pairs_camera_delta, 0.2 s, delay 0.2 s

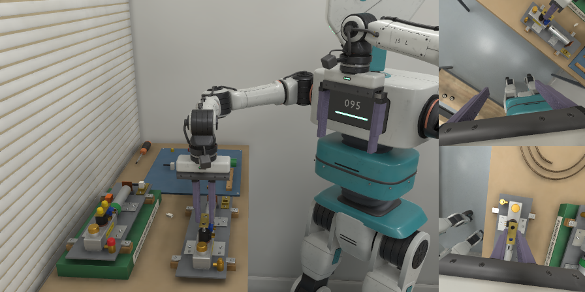R -38 184 1028, 0 93 37, -100 -2 6, 23. L 304 -16 953, 0 93 37, -65 -28 71, 128. Base. Camera 664, 0 -93 -37

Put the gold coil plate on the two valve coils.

R: position x=+0 y=+9 z=+4 rotation rx=+0.0 ry=+0.5 rz=+0.2 grip=-23 | L: position x=+0 y=+0 z=+0 | base forward=+0 left=+0 turn_left=+0.0
